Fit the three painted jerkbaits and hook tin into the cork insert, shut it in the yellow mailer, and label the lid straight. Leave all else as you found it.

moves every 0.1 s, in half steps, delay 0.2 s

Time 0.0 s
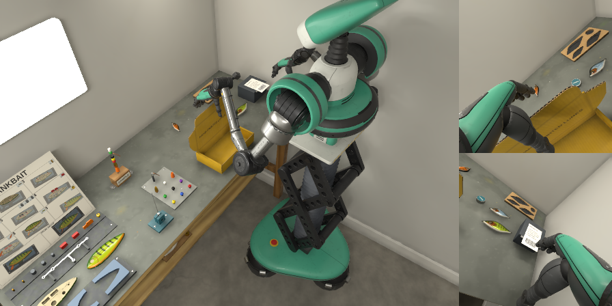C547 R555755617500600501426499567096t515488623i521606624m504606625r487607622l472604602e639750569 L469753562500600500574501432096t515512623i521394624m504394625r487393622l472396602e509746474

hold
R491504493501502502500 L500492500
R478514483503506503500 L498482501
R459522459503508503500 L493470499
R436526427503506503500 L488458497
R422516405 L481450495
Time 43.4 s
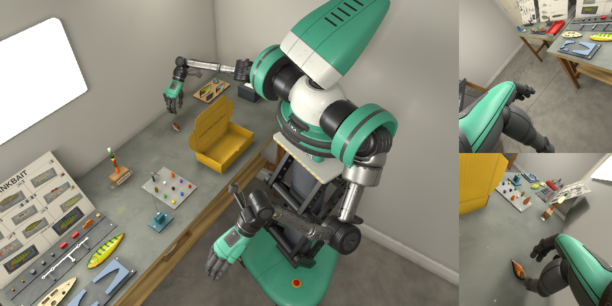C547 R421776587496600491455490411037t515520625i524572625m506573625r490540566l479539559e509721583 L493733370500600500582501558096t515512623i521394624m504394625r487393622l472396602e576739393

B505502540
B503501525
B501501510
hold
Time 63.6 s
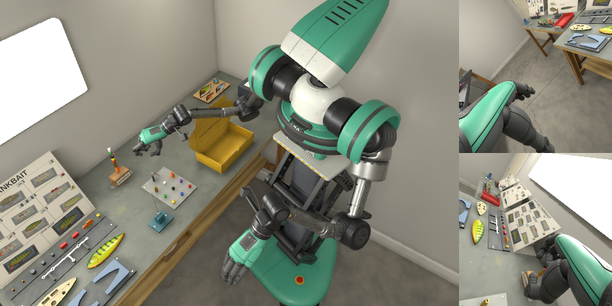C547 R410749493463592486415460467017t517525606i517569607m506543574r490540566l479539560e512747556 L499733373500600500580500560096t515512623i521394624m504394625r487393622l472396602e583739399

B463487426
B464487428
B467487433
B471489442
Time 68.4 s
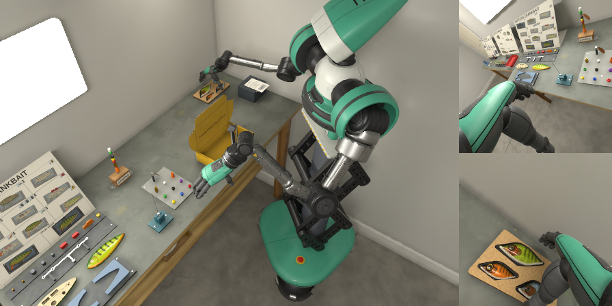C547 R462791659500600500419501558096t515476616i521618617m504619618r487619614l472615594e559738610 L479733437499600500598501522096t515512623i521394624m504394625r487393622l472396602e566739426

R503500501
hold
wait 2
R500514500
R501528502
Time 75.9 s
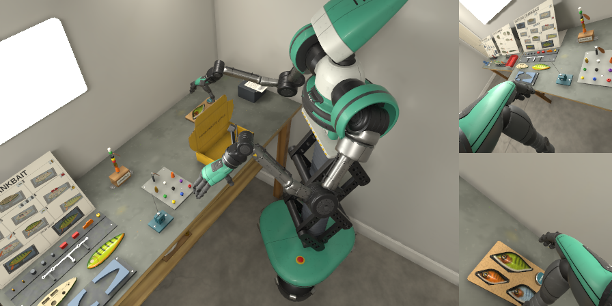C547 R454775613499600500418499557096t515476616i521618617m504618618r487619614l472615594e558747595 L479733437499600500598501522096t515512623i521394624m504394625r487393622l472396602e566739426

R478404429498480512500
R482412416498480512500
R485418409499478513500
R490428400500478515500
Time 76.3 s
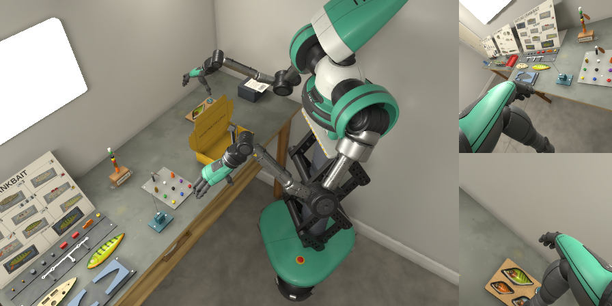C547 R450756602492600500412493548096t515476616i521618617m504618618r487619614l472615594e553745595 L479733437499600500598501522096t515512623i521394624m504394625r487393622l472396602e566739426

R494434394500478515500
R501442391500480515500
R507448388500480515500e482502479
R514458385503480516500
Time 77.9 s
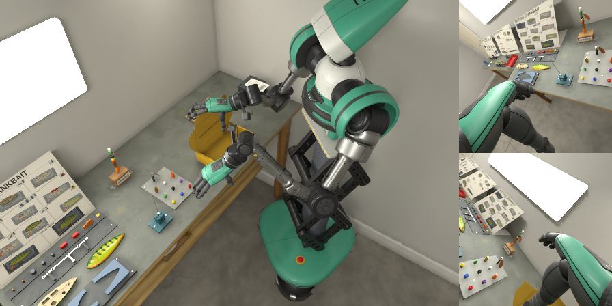C547 R469727508453588499412453500096t515476616i521618617m504618618r487619614l472615594e543748569 L479733437499600500598501522096t515512623i521394624m504394625r487393622l472396602e566739426

hold
R500500500
hold
hold
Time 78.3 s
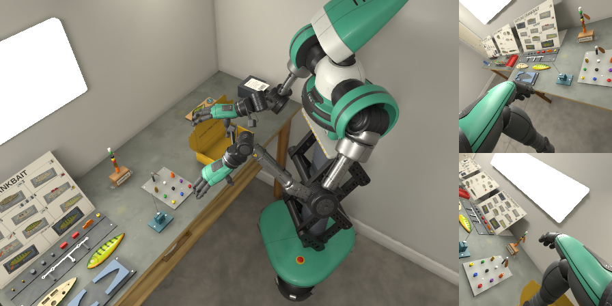C547 R473729501453588500412453500096t515476616i521618617m504618618r487619614l472615594e542748566 L479733437499600500598501522096t515512623i521394624m504394625r487393622l472396602e566739426

hold
B500500498
B501501491
B502502482
B503502472
B504503462
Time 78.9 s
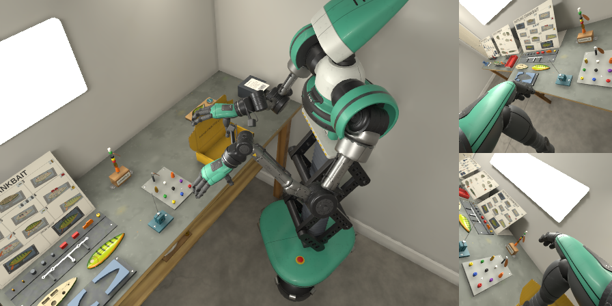C547 R473729502453588500412453501096t515476616i521618617m504618618r487619614l472615594e543748567 L478733438499600500598501521096t515512623i521394624m504394625r487393622l472396602e565739426

B505504454
B506504446
B507504439
B508505432
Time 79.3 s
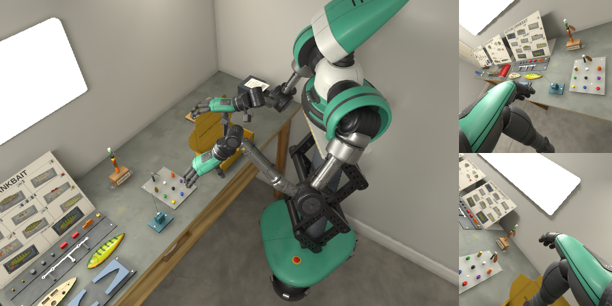C547 R471729513453588505413453511096t515476616i521618617m504618618r487619614l472615594e548748570 L470733449499600500599501510096t515512623i521394624m504394625r487393622l472396602e555739427

B509506427
B509506423
B509506420
B509506419
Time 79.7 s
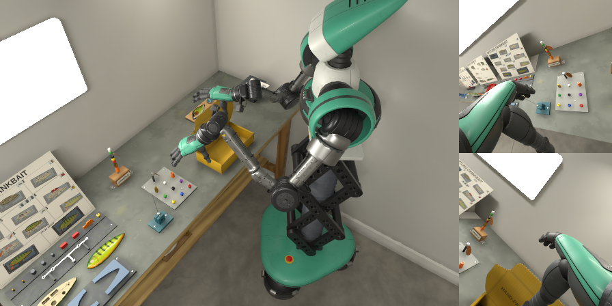C547 R471729534455588514416453528096t515476616i521618617m504618618r487619614l472615594e557748574 L457733471499600500600501490096t515512623i521394624m504394625r487393622l472396602e536739433

B509507419
B509506419
B509506421
B509506425
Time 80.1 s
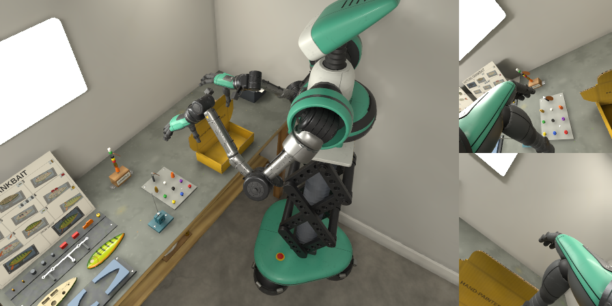C547 R476729558460588525425453547096t515476616i521618617m504618618r487619614l472615594e569748577 L447733501500600500594500467096t515512623i521394624m504394625r487393622l472396602e515739445

B508506429
B508505435
B507505442
B506504449
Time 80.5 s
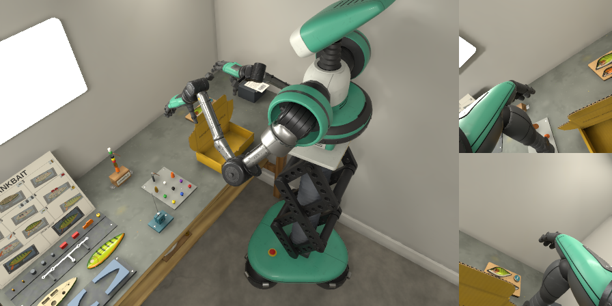C547 R484729578466588532436453561096t515476616i521618617m504618618r487619614l472615594e581748577 L445733527500600500586500448096t515512623i521394624m504394625r487393622l472396602e498739461

B505503457
B504503466
B502502476
B501501486
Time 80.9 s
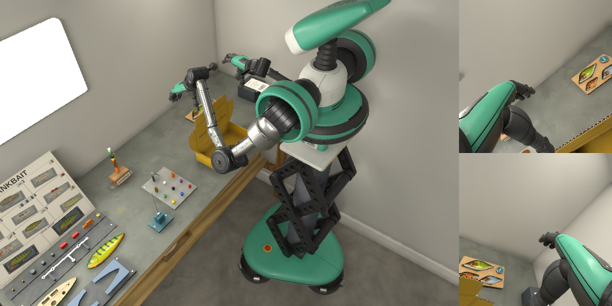C547 R495729593472588538448453571096t515476616i521618617m504618618r487619614l472615594e589748575 L447733551500600500575500434096t515512623i521394624m504394625r487393622l472396602e489739473

hold
hold
hold
hold
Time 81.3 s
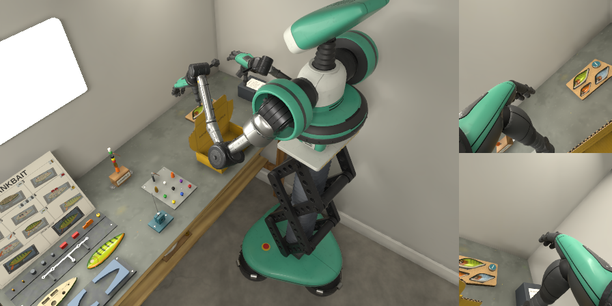C547 R499729597474588539452453574096t515476616i521618617m504618618r487619614l472615594e592748574 L449733557500600500572501430096t515512623i521394624m504394625r487393622l472396602e487739478

Lt509495502i500496498m500499500
Lt540471500i501488494m500489498r500496499l500499500
Lt559440485i504472483m500473493r498485494l497496497
Lt549415465i505464474m500465486r497476489l493489491
Lt508411452i505470476m500469483r496473484l490483485
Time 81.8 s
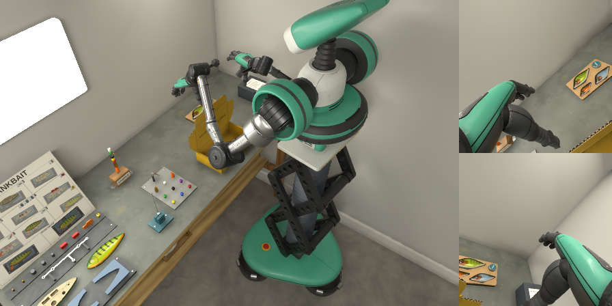C547 R499729597474588539452453574096t515476616i521618617m504618618r487619614l472615594e592748574 L449733557500600500572501430095t539498625i521390622m504388625r487391621l472396602e487739477

Lt483438463i503486486m501483488r497482487l491486487
Lm501490491r498489491
Lt489491495i500499498m500494493r499493493l497496495
Lt494496499i500499499m500495495r499494493l498496496
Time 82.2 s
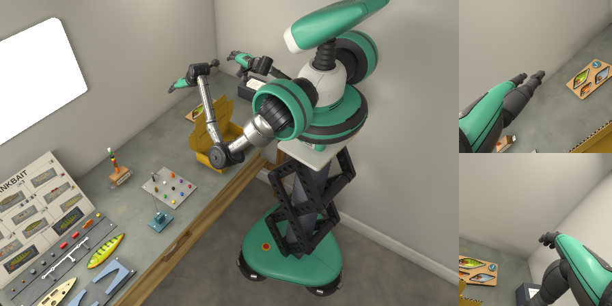C547 R499729597474588539452453574096t515476616i521618617m504618618r487619614l472615594e592748574 L449733557500600500572501430033t565402577i527357598m504352608r483362605l463383592e487739477

Rt507505503i501502498m500501500
Rt539528505i502510494m500506499r500503499 Ll499496494
Rt560559494i504517488m500521494r499510496l497502498
Rt556586474i505521484m500530487r497520489l492506494 Lr500497496
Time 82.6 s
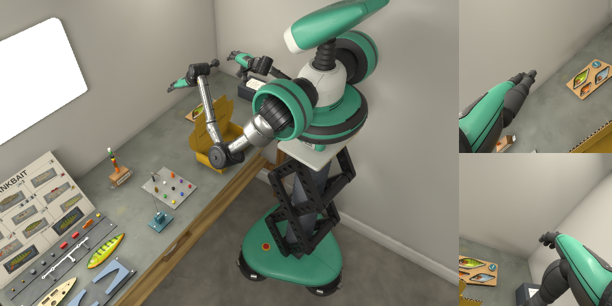C547 R499729597474588539452453574096t519478617i521619616m504619618r487619614l472615594e592748574 L449733557500600501572501430030t556396575i527356597m504346602r483358601l461380589e487739477

Rt519594458m500527485r496520487l489508490 Lr500501500
Rt485574462i502508492l491506493 Lr500497496
Rt477542478i501504496r498506494
Rt482517492r499504496l498502497
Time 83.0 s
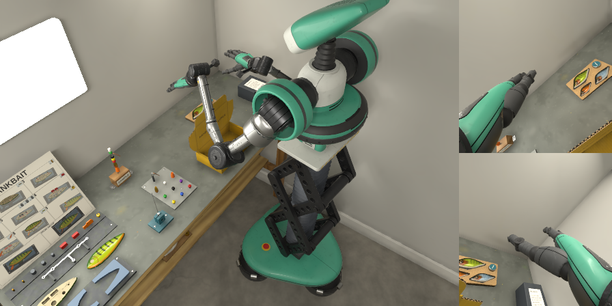C547 R499729597474588539452453574057t582574589i526641600m504650605r484640603l464621589e592748574 L449733557500600501572501430030t556396575i527356597m504346602r483360603l461379588e487739477

Rt491506497
R502494504497502503500t493503500l499503497e502496510 L507498517501496493500
R503486507491502510500e505492522 L515498539502490484500
R502496519483504520500t498501500e515498515 L525508570502480473500
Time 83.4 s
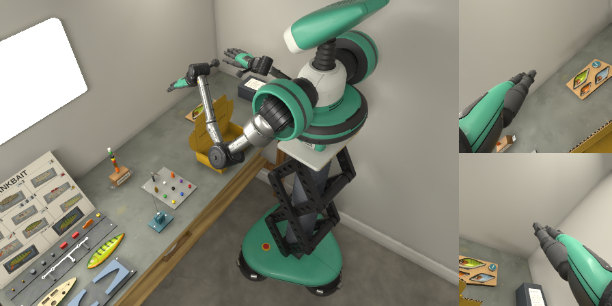C547 R499729597474588539452453574031t559602574i527644597m504653602r483645597l461621587e592748574 L449733557500600501572500431030t556396575i527356597m504346602r483358601l461379588e487739477

R497518529471508528500e527510493 L534524594503470462500e498476572
R489538535461510530500l500499501e524512485 L540536609505462455500e485462561
R476550536455512526500l500499501e516502497 L539542612505458455500e480454554
R466560536451514519500e500498504 L536550611503458455500e485454556
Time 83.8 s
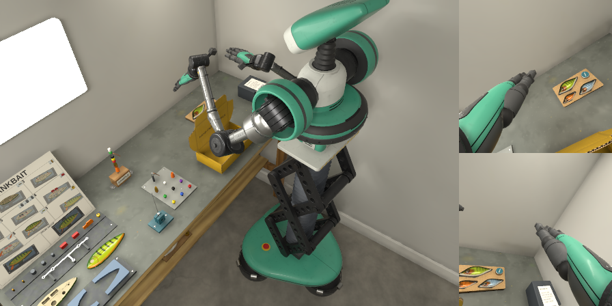C547 R498730601461588526463459583030t556604574i527644597m504653602r483645597l460624584e595748576 L456736573523597504581483444030t556396575i527356597m504346602r483358601l461379588e488736490

R458564535450516515500e488492512 L534556611503456455500e490450559
R455566532448518511500e478486520 L534562610501452456500e497448560
R452566531449518507500e469482524 L530564607500446459500e515448570
R450564530449518502500e462476529 L523566595498444464500e531454572
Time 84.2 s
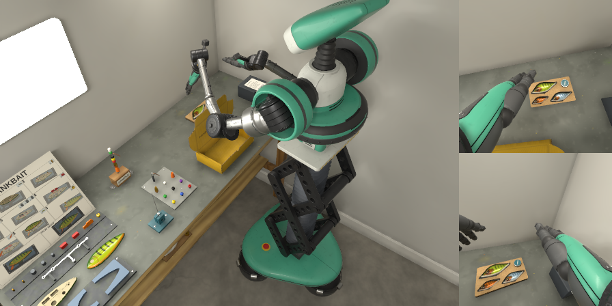C547 R490744607450587498477488597030t556604574i527644597m504653602r483645597l460623585e595748577 L465747598552584516584454470030t556396575i527356597m504346602r483358601l461379588e484726503

R450562526452520501500e461468536 L517568582497444468500e534450570
R447564525454522498500e458462540 L505568559498440479500e526458550
R444568526453524496500e448454537 L486570528499436492500e510482519
R444566522456524495500e443452531 L464564492502440506500e485522476
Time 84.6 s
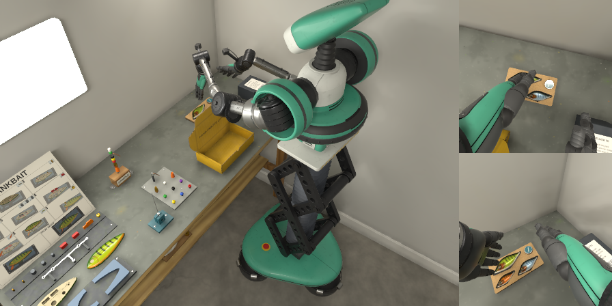C547 R479757613446580474491525596030t556604574i527644597m504653602r483645597l460623585e588743583 L471761618562569537574433504030t556396575i527356597m504346602r483358601l461379588e490714519

R451560519466520493500e440458512 L452550458506450519500e464556431
R456556514476516490500e438464496 L452540438508462525500
R468548507485510491500 L462534440509474520500
R480538504493506494500 L472528455506484515500
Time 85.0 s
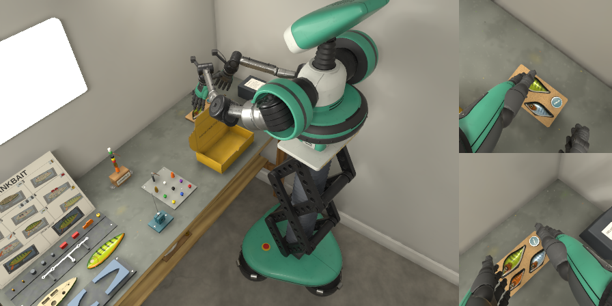C547 R468771617444572459507553584030t556604574i527644597m504653602r483645597l460623585e576733589 L462773615537572559571437532030t556396575i527356597m504346602r483358601l461379588e488717515

R491520504497504497500 L488516477504492509500
R499506503
L500500500
hold
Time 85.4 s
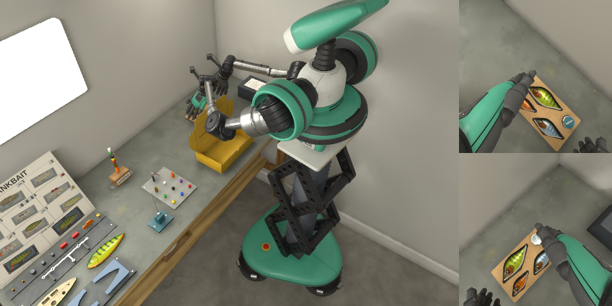C547 R464778618444571457513558580030t556604574i527644597m504653602r483645597l460623585e568729587 L456778608523572566573442537030t556396575i527356597m504346602r483358601l461379588e484725502

R499502498 L500502500
R496514500 L500514504
R492528501 L501526506
R493530503 L501528508
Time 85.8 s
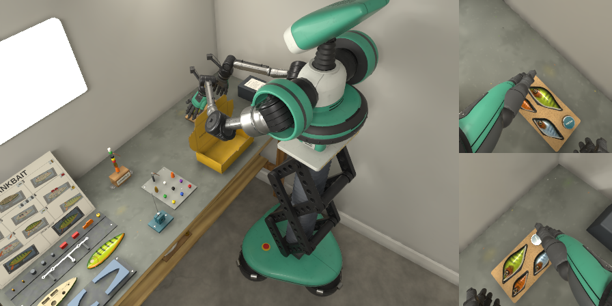C547 R464778618445571457513558580030t556604574i527644597m504653602r483645597l460623585e567729587 L456778608523572566573442537030t556396575i527356597m504346602r483358601l461379588e484725502

R496528502 L501526506
R497522497 L502522504
R498518496 L501518502
L500510500r500501500
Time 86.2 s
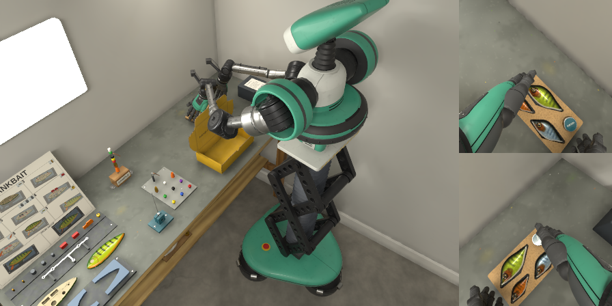C547 R462785618445571457513558580030t556604574i527644597m504653602r483645597l460623585e565727585 L456785610524572566573442537030t556396575i527356597m504346602r483358601l461379588e486726505

R500502500 Lr499498497
R500500500 L503500501
hold
Lr500496495
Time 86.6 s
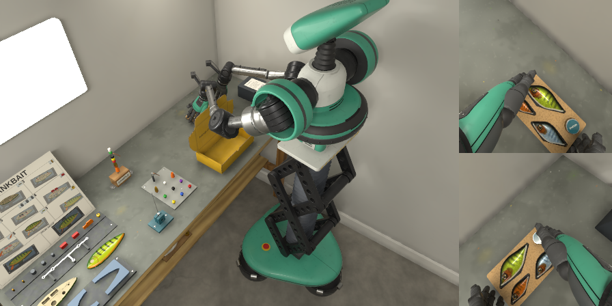C547 R462787618445571457513558581030t556604574i527644597m504653602r483645597l460623585e564727585 L456787610523572566573443537030t556396575i527356597m504346602r483359602l461379588e487726506

Lr500496494
Lr500496494
L501498502
Lr499497496
Lr499497496
hold
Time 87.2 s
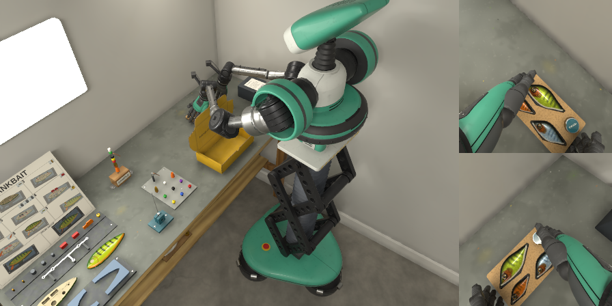C547 R462787618445572457513558581030t556604574i527644597m504653602r483645597l460623585e564727584 L457787610523572566573442537030t556396575i527356597m504346602r483357600l461379588e487726506

Lr500497496
R500500500
L500502500r500498497
R500500500 L500504500
R500502500 L502504499r500497496
Lr500499498
R499500498 L500504500r500499498
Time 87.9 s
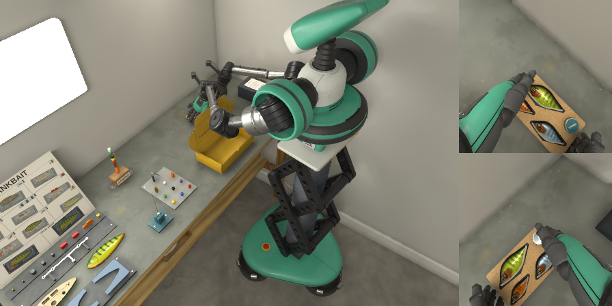C547 R462787618445572457513558581030t556604574i527644597m504653602r483645597l460623585e564727584 L457787610523572566573442537030t556396575i527356597m504346602r483357600l461379588e487726506

R498500496 L501504502r500500499
R498500494 L504504505r500498497
R496502495 L505504507
R495502493 L508502508m500500499r499498497
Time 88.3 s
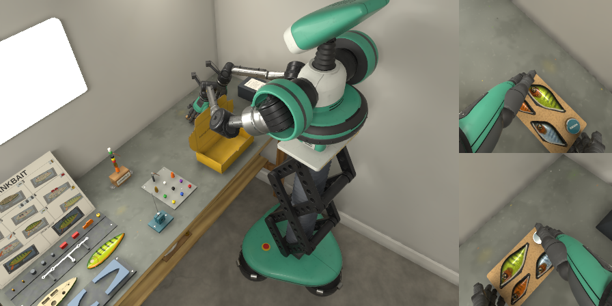C547 R462787617445572457513558581030t556604574i527644597m504653602r483645597l460623585e564727584 L457788610523572566573443537030t555396575i527356597m504346602r483357600l461379588e488726507

R494500492r500499501 L508502509m500500499r499498497
R493502490m501499502 L509502511m500501500r499498497
R493502490m501498503 L508502509r499500499
Rr500496504 Lr499500498
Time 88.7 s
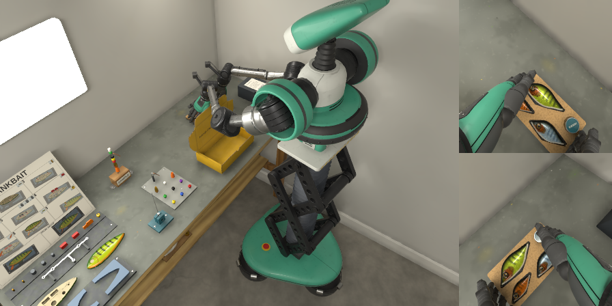C547 R461788617445572458513557581031t556604574i527644597m504655600r482647595l460623585e563727584 L457788611523572565573443538030t555396575i527356597m505346601r483355597l461379588e489726508

Lm500500501r499500498
Rm501496505 Lr499500498
Rm501495506r500497504 Lr499500498
R494498492r500496505 L506500508m500503504r499500497
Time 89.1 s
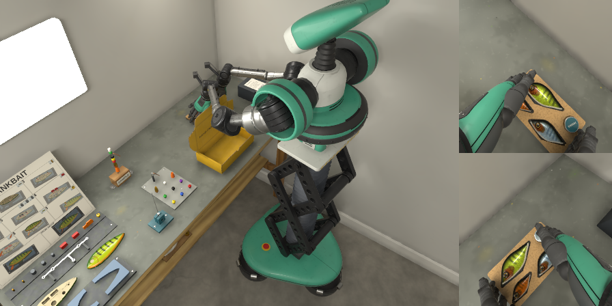C547 R461788616445572458513557581031t556604574i527644597m504657598r482647594l460623585e563727583 L458788612522573565573444538031t555396575i527356597m505345599r482353595l461379588e489725509

R490498487m501494507 L509500511
R490500487r500495506 L510500513m500504505r499499496
Rm501493508r500495507 Lm500507509r500500497
R493496490m501492509r500494507e502496504 Lr501501501l499498497
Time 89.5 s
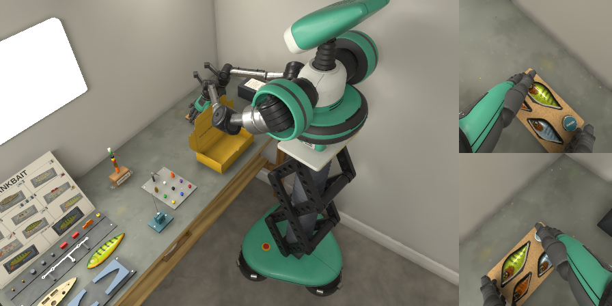C547 R460788616445573459514557581031t556604574i527644597m504657598r482648594l460623585e562727583 L458789612522573565573444538032t555396575i527356597m504342596r481351591l461379587e490725510

R493492490497498503500r501492509e504496509 L508494508m501509512r501502503
R493488490m502491510r501494507e503498507 L508488508m501512514r501503504l499498496
R493484490m502491510r501492509 L508482508m501513515r501503505l500500499
R493480490m503490510r502492509 L510476509m501513515r502504506l500501500
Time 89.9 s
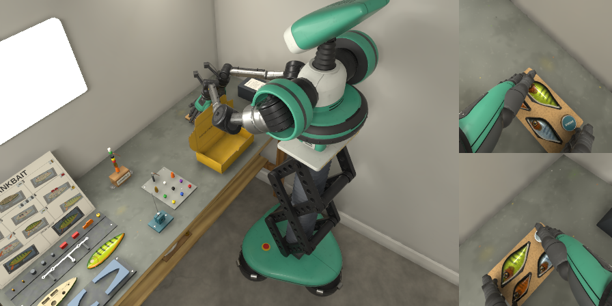C547 R460788615445573459514556581031t556604574i527644597m503656599r481647595l460623585e563726584 L458788613522573565573444539033t555396575i527356597m503340594r481350588l460379587e490725510

R493478488m503490511 L510476509m502513514r502504506
R493482488 L511480511m502512513r502504506l500497496
Rm503490510 Lm502513514r502504506
Rr502492509 Lr502504506l499496495
